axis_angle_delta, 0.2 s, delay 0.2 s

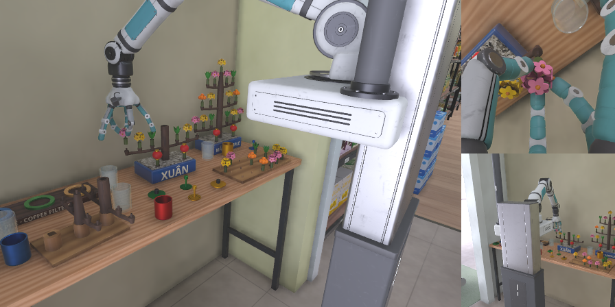R 700 148 198, 0 0 -100, 98 -19 0, 27, tips 0 -21 146, 89 -29 146, 13 18 146, -13 17 146, -89 -29 145. Base. Camera -183 727 500, 56 -75 -34, -79 -61 5

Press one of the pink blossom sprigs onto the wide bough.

position: -0.1 0.0 -0.2; gripper: 1.3; thumb: 0.0 2.2 -1.3; index: 0.0 0.0 0.0; middle: -1.0 -1.6 -1.0; ring: 1.2 -1.6 -1.0; little: 0.0 0.0 0.0
base: 0.0 0.0 0.0
